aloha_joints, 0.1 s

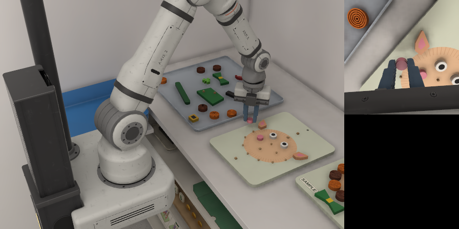R joints -7 31 116 1 33 -41, 527 62 901, 0 1 -100, 74 -68 -1, 19. Torso joints 521. Base. Camera -240 -937 1808, 35 73 -58, 89 -45 -3
[-0.129, 0.541, 2.026, 0.014, 0.574, -0.712, 0.18, 0.521, 0.000, 0.000, 0.000]

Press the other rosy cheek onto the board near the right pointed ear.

[-0.018, 0.535, 2.038, -0.001, 0.565, -0.802, 0.00, 0.521, 0.000, 0.000, 0.000]
